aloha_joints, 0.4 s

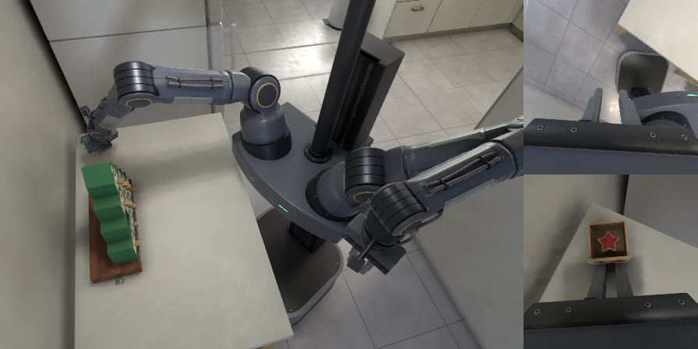R joints 10 66 -52 84 17 13 45, 439 -599 16, 4 -50 -87, -100 -8 0, 13. L joints -46 -31 -42 130 -41 80 18, 236 322 295, 0 0 -100, 0 -100 0, 25. Torso joints 589. Base. Camera 637 374 1012, -45 -40 -80, -73 68 7
[-0.811, -0.538, -0.740, 2.266, -0.711, 1.401, 0.322, 0.23, 0.173, 1.157, -0.915, 1.458, 0.298, 0.227, 0.781, 0.12, 0.589, 0.000, 0.000, 0.000]

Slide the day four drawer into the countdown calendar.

[-0.811, -0.538, -0.740, 2.266, -0.712, 1.401, 0.322, 0.23, 0.144, 1.111, -0.934, 1.485, 0.287, 0.250, 0.772, 0.06, 0.589, 0.000, 0.000, 0.000]
